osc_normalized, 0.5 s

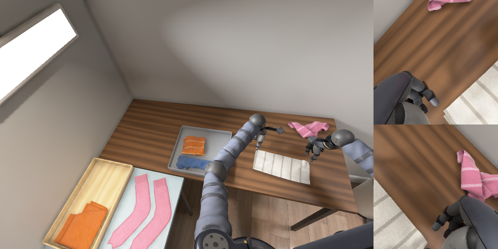R 602 -188 54, -35 4 -94, 93 15 -34, 17, tips 15 24 124, 16 69 125, 6 43 74, -10 40 66, -22 39 59. L 635 56 53, -39 3 -92, -87 33 38, 19, tips 15 -24 125, 15 -70 126, 6 -44 74, -10 -40 66, -21 -39 59. Base. Camera 54 213 972, 58 24 -78, 21 -97 -14

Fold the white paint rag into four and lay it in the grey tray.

[0.122, -0.128, 0.100, 0.069, -0.396, 0.079, 0.64, 0.000, 0.000, 0.000, 0.000, 0.000, 0.000, 0.000, 0.000, 0.000, 0.000, 0.000, 0.000, 0.000, 0.000, 0.000, -0.060, -0.078, 0.115, -0.107, -0.145, -0.466, 0.53, 0.006, 0.011, 0.000, 0.001, -0.011, 0.000, 0.000, 0.000, 0.000, 0.000, 0.000, 0.000, 0.000, 0.000, 0.000, 0.000, 0.000, 0.000]
